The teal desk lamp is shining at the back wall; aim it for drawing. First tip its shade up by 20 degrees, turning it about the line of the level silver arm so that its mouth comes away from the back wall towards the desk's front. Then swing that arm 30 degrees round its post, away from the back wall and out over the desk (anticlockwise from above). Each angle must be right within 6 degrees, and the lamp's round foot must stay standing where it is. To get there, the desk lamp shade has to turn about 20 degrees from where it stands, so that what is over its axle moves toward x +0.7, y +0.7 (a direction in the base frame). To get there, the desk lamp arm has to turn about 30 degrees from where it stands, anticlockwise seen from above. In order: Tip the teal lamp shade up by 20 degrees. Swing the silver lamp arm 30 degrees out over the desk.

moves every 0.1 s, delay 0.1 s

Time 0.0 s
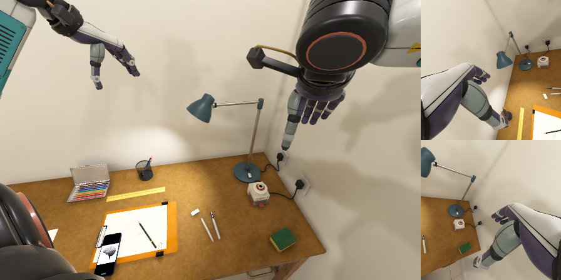C539 R544553321500600500557500582093t515490622i521603619m504605623r487605619l472601598e596499250 L436542367500600500443500418093t515510622i521397619m504395623r487394619l472398598e388549298

hold
L501500501500499498500t500496500i500503501m500504500r500504500l500502501
L503501504501498495500t500493500i500506502m500507500r500507500l500505503
R500499499 L505502508502497491500t500490500i500509503m500510500r500510500l500507504
R500499499 L507503513503495487500t500495501i500502501m500501500r500505500l500504502
L510505516503493484500t501480501i500509502m500506501r500504500l500503502
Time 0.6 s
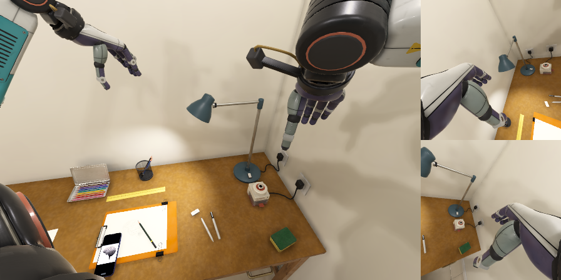C539 R544553321500600500557500582093t515490622i521603619m504605623r487605619l472601598e596499250 L438542369510599502446507416083t515502622i521404621m504403623r488403620l472404602e388551298

L511506517502493483500t500499500i500502501m500502500r500501500l500501500
L511506517502494483500t500495500i500504501r500502500l500501501
L512506518502494483500t500483497i499511501m500507499
L513507519501493483500t500504499i500499500m500501500
L514507520500493484500
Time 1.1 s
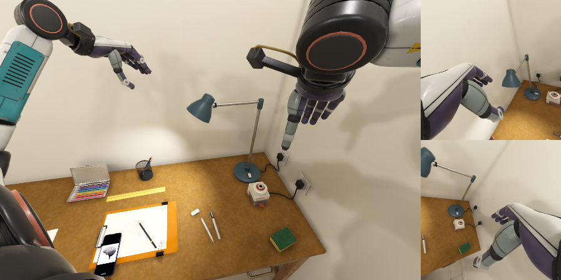C539 R544553321500600500557500582093t515490622i521603619m504605623r487605619l472601598e596499250 L446545380540591508462525411060t515485622i521413623m504409623r488406620l472406602e390559297

L515508521498493484500
L517509522498493483500e504505502
L519511524497492484500e504503504
L520512525495492485500
L522512526494492486500
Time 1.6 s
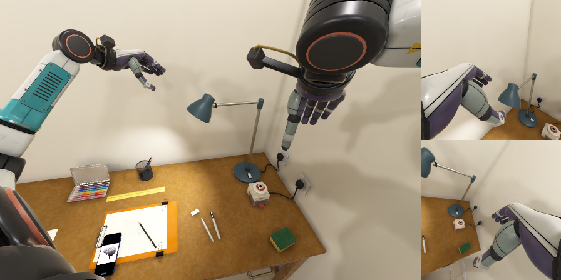C539 R544553321500600500557500582093t515490622i521603619m504605623r487605619l472601598e596499250 L456550393565575511484528405077t515498622i521407622m504407623r488406620l472406602e393562298

L525513528492491487500
L527515528490490488500
L528516527489490491500
L529518526488489494500e519494523
L529519524487488497500e528504525
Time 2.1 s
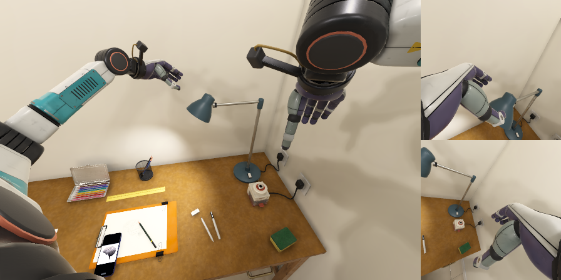C539 R544553321500600500557500582093t515490622i521603619m504605623r487605619l472601598e596499250 L471558408577562511505511401077t515499622i521407622m504407623r488406620l472406602e398557307

L530520519486489500500
L529520515486489503500
L523517510489490504500
L516511505493493503500
L508505501496496502500
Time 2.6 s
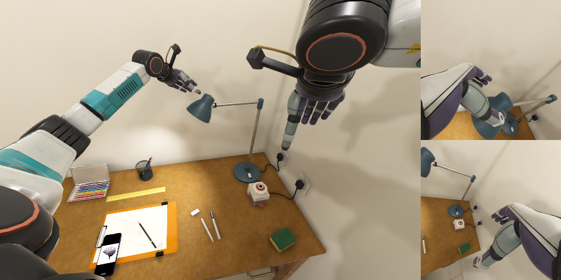C539 R544553321500600500557500582093t515490622i521603619m504605623r487605619l472601598e596499250 L486569416574566511524488404077t515499622i521407622m504407623r488406620l472406602e414561319

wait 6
L500499499
hold
hold
L503502499t500498500i500502501m500501500r500501500l501502501
L506506499t500495500i500505501m500504500r500504500l501504502
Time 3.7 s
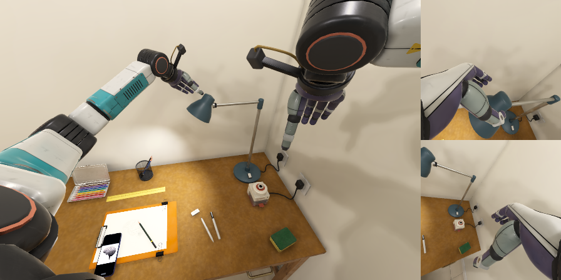C539 R544553321500600500557500582093t515490622i521603619m504605623r487605619l472601598e596499250 L487570416573567511527486405077t515499622i521407622m504407623r488406620l472406602e417562321

L511511500r500504500
L514514500499500500500t500496500i500505501m500504500r500504500l500504502
L516514501t500497500i500505500m500505500r500504500l500504501
L515513501m500505500r500504500l500504501
L512511501t500498500i500503500m500505500r500504500l500503501
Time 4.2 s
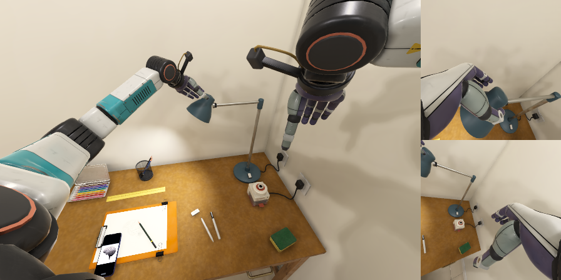C539 R544553321500600500557500582093t515490622i521603619m504605623r487605619l472601598e596499250 L493576417573568510527485405065t515493622i521414623m504412623r488411620l472412605e422565321

L508507500t500497500i500505500m500505500r500504500l500499500
L504503500t500497500i500506500m500505500r499500500l500495499
L502502499t500496500m500506500r500499500
Lt500496500i500499500m500506500
Lm500500499
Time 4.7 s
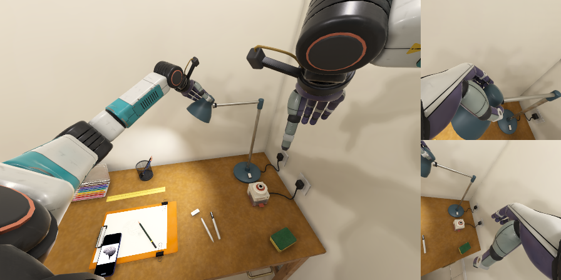C539 R544553321500600500557500582093t515490622i521603619m504605623r487605619l472601598e596499250 L497579417573568510527486405054t515489622i521420623m504419623r488412619l473410604e425567322

Lt500497500i500499500
hold
Lt500498500
Lm500500501
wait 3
Li500503500m500502499
Lt501483496i500512499m500507498r500503500l500501500
Lt502469490i499520498m500511497r500505500l500502501
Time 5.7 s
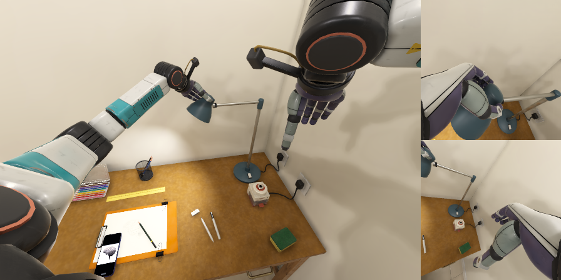C539 R544553321500600500557500582093t515490622i521603619m504605623r487605619l472601598e596499250 L497580417573568510527486405051t516484622i521419623m504418623r488412619l472409604e424567322

Lt503464487i499522497m500512497r500506500l500501500
L499499499499500500500i499522497m500513498r500506500l500499500
L499499500497500500500r500506500l500501500
L499500502494500499500i500523496l500502501
L498501503490500498500l500501500
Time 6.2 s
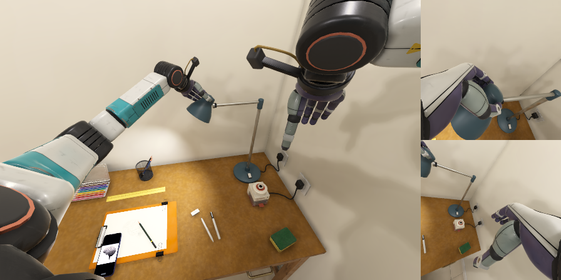C539 R544553321500600500557500582093t515490622i521603619m504605623r487605619l472601598e596499250 L497579417573568509527484405046t515481622i521421623m504420623r488413619l473410604e425567322

L498501504488500498500t504465486l499499500
L499501504488500498500t504464486i499521497m500512497l499501500
L499502504488500498500
L499502504487500498500
L499502504487500498500t504464486r499506500l500497499
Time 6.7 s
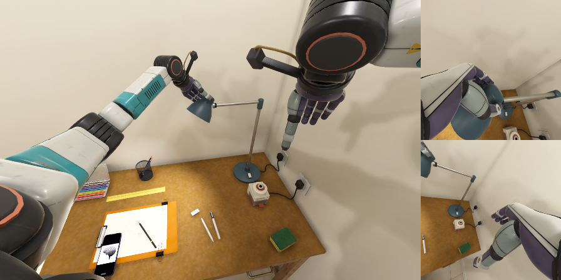C539 R544553321500600500557500582093t515490622i521603619m504605623r487605619l472601598e596499250 L497580419575566496526465410046t515482622i521422623m504421623r488414619l472411604e432563327

L499502504487500498500
L499502503489500498500
L499502501492500499500
L499501500495500500500
hold
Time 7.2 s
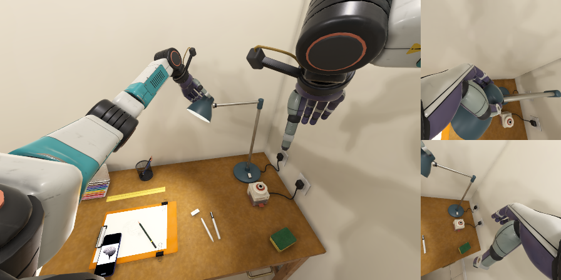C539 R544553321500600500557500582093t515490622i521603619m504605623r487605619l472601598e596499250 L496581421577561483524447419046t515481622i521421623m504420623r488414619l472408603e441558331

L500500499499499500500
hold
hold
L500500499501500500500
L500499498503500501500
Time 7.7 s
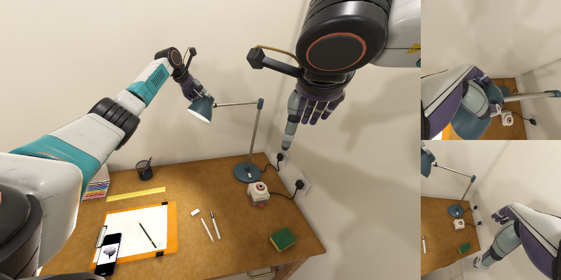C539 R544553321500600500557500582093t515490622i521603619m504605623r487605619l472601598e596499250 L497581421577561482524445420046t515481622i521421623m504420623r488414619l472408603e441557332

L500499498505500501500
L500498498505500500500
L500498498
Lt501466487i500524496l500499500
hold
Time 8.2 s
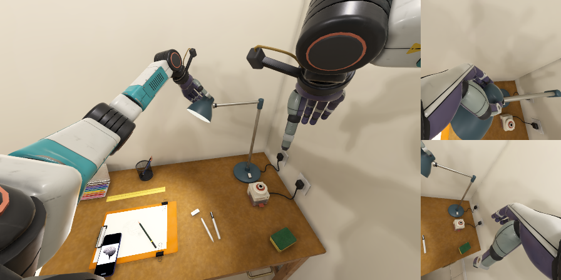C539 R544553321500600500557500582093t515490622i521603619m504605623r487605619l472601598e596499250 L497581420577562486524451416045t517480621i521420623m503420623r487415619l472408603e438560330

hold
Lm501513497l500501501
hold
L500498499
Lt500467487l500502501
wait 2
L500497498503500501500l500502501
L500497497505500501500
L500497497506500501500
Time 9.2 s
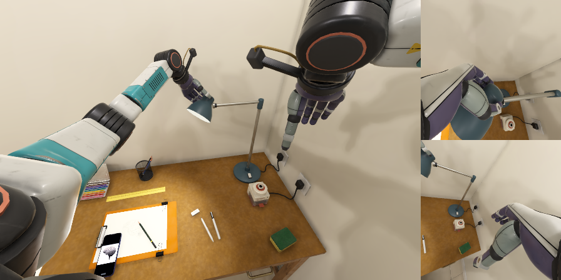C539 R544553321500600500557500582093t515490622i521603619m504605623r487605619l472601598e596499250 L497581420577563487525452416045t517480621i521420623m504420623r487415620l472410604e438560329

L500497497505500501500t499467488l500502501
hold
hold
L500498499501500500500t499467488l500502501
hold
Lt499474492i500518498m501510498r500504500
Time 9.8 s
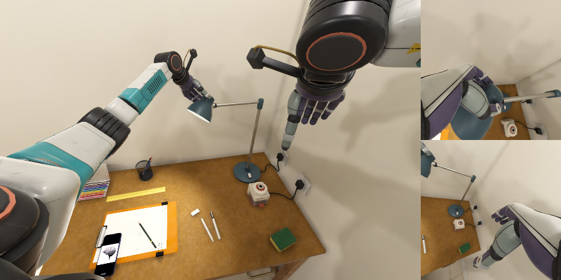C539 R544553321500600500557500582093t515490622i521603619m504605623r487605619l472601598e596499250 L497580419576564491525457413045t516480621i520420623m504420623r487415620l472413605e435562328

L500498498503500501500t499491499i500506500m500503500r500501500l500499500
L500497497505500501500t500501500i500499500m500499500r500499500
L499498497l500498499
L498499498501501501500t500501500r500498500
L494499497500503502500t500501500i500501500m500500499r500498500l500498499
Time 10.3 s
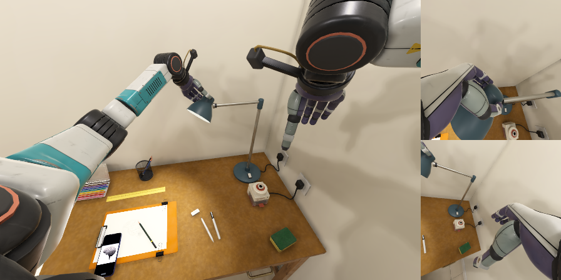C539 R544553321500600500557500582093t515490622i521603619m504605623r487605619l472601598e596499250 L497580419575566493525462411049t516481621i520417623m504418623r487414620l472412605e433562327

L489499496499506503500t500503500i500499500m500498500r500496500l500497499
L482501493499509504500t500509500i500494500m500493500r500493500l500495498
L477503491499512506500t499512500i500490499m500491500r500491500l500493497
L475506490498514508500t499513500i500489498m500490500r500492500l499492497
L476509490498515508500t499512500i501490498m500490500r500489500l499493496
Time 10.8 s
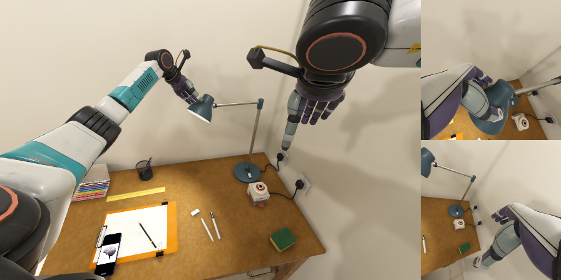C539 R544553321500600500557500582093t515490622i521603619m504605623r487605619l472601598e596499250 L487581416567571481514462409067t516491622i521409622m504410623r487406620l472405602e430560327

L478511490498515507500t499512500i501491497m500489500r500493500l499494497
L481512491498513507500t500512500i500492498m500489500
L485512492499511506500t500509500i500495498r500498500
L489511494499509504500r500498500
L493508496499505503500r500497500
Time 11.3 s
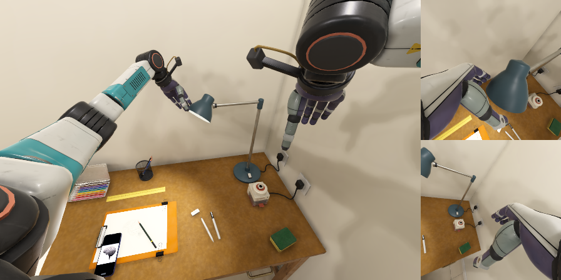C539 R544553321500600500557500582093t515490622i521603619m504605623r487605619l472601598e596499250 L476588410551578464496460408093t515508622i521397619m503395623r487396620l471398598e428558328

L498504496500503502500
L502502491500501501500
L505501484500498500500
L506501477500496500500e475506486
L508502471500496500500e472505484
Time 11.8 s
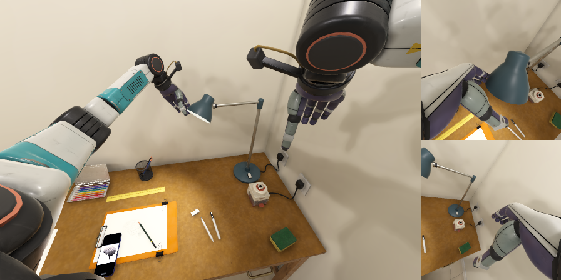C539 R544553321500600500557500582093t515490622i521603619m504605623r487605619l472601598e596499250 L476590405548579463496460409093t515509622i521395618m503395623r487394619l471398598e425559325

L510503468500495500500e472503483
L512503467499494500500i501503501
L514503467499494499500
L515503468499495499500
L517503469499495500500i501504501
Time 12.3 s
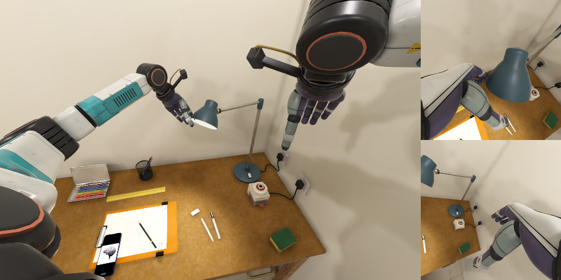C539 R544553321500600500557500582093t515490622i521603619m504605623r487605619l472601598e596499250 L483592388552579469506460409093t515509622i521395618m503395623r487394619l471398598e410560316

L518503470500495500500
L519503471500495499500
L518502475499495499500i501503501
L514502482499496500500
L509501489
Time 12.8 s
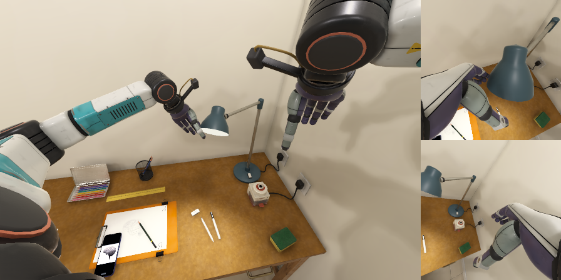C539 R544553321500600500557500582093t515490622i521603619m504605623r487605619l472601598e596499250 L492593374555579474516460410093t515509622i521397619m503395623r487394619l471398598e404559312

hold
L501500498
Li500504501
Li500505501
L499499500i500506502
L493498500i500508502
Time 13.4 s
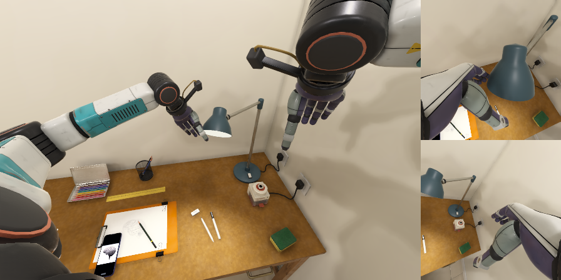C539 R544553321500600500557500582093t515490622i521603619m504605623r487605619l472601598e596499250 L493594372555579474517459410093t515509622i521398619m503395623r487394619l471398598e405560312

L485494501
L474485502
L467475504i500495499
L467468504i500492499
L472466504i500492498e481438491
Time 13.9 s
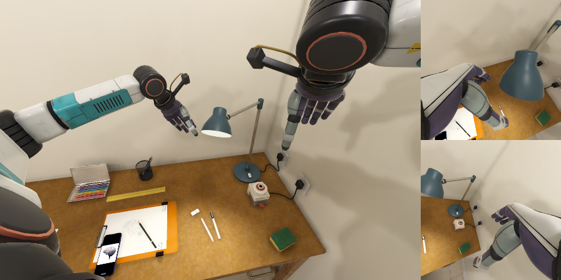C539 R544553321500600500557500582093t515490622i521603619m504605623r487605619l472601598e596499250 L483588373556579474516459410093t515509622i521404621m503395623r487394619l471398598e397550309

L480472503
L487481502
L494492500
L498497500
hold
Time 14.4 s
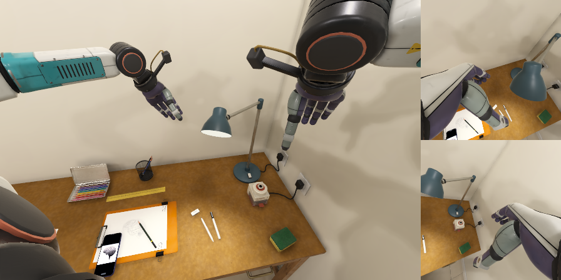C539 R544553321500600500557500582093t515490622i521603619m504605623r487605619l472601598e596499250 L473575374555579474516459410093t515509622i521396619m503395623r487394619l471398598e391526305

hold
hold
hold
L500500500
L500501500
hold
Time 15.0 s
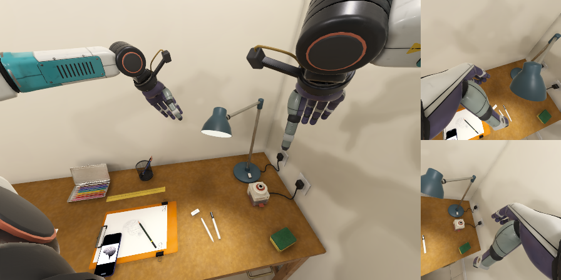C539 R544553321500600500557500582093t515490622i521603619m504605623r487605619l472601598e596499250 L473575375555579474516459410093t515509622i521396619m503395623r487394619l471398598e392526305

hold
hold
hold
hold
hold
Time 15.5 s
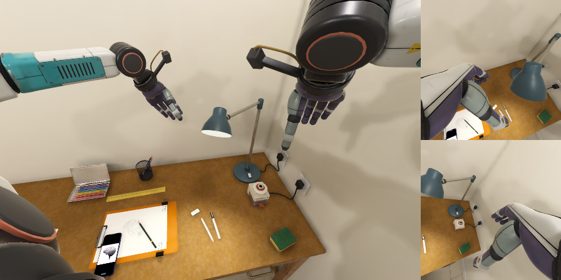C539 R544553321500600500557500582093t515490622i521603619m504605623r487605619l472601598e596499250 L473576375555579474516459410093t515509622i521396619m503395623r487394619l471398598e392526305

hold
hold
hold
hold
hold
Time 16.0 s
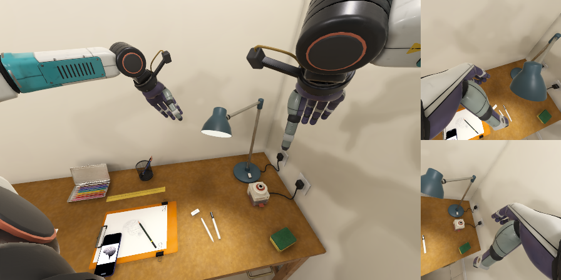C539 R544553321500600500557500582093t515490622i521603619m504605623r487605619l472601598e596499250 L473576375555579474516459410093t515509622i521396619m503395623r487394619l471398598e392526305

done
